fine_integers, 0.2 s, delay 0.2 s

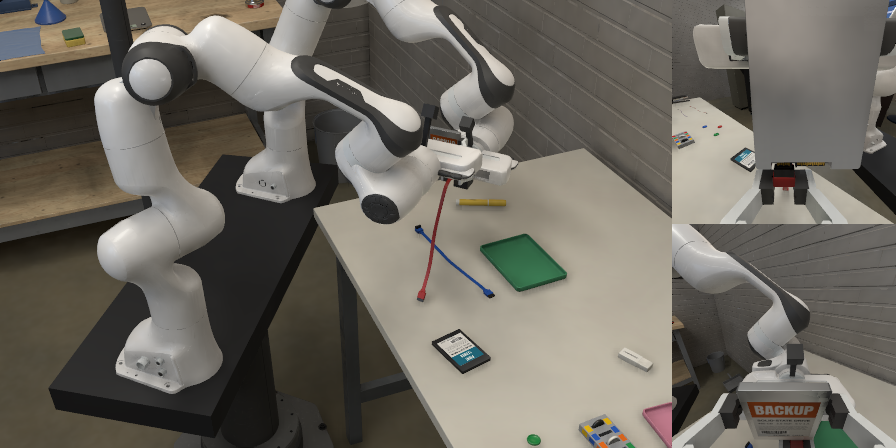R 538 -43 328, 25 97 0, 97 -25 0, 69. L 560 -20 229, -25 -97 -1, -97 25 0, 15. Camera 733 -1480 1118, -23 79 -56, 97 25 -5
53846,-4274,32829,-13907,-10799,-13905,6925,56024,-2014,22881,10263,-13214,10130,1504

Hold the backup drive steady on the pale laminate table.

53875,-4263,32790,-13917,-10801,-13907,5935,56004,-2265,24326,10238,-13207,10141,0
